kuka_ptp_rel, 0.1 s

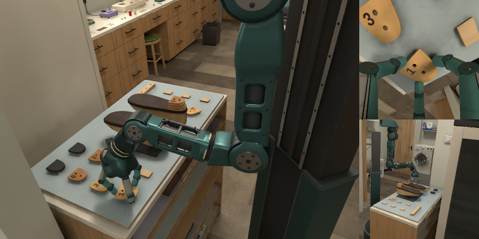R joints 33 -9 113 8 -65 168, 347 -157 40, 0 1 -100, -93 38 0, 51, tips 0 -33 151, 30 17 152, -30 17 152. Torso joints 832. Base. Camera 351 427 664, -24 -79 -57, -94 33 -5

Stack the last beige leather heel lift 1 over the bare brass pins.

PTP_REL {A1 0.51, A2 0.46, A3 3.76, A4 -0.50, A5 -4.09, A6 1.04}
GRIP(36.6)
